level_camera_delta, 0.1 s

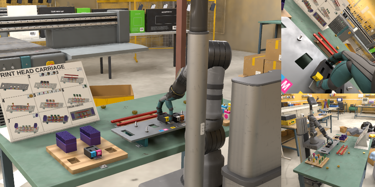R 99 493 1448, -1 100 0, -57 -1 82, 50, tips 13 9 104, 20 71 105, 5 71 105. Base. Camera 1390, 0 26 97, 100 1 0

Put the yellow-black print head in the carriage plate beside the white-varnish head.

R500506500500500500485t503535490i499480497m499481495 B500500500
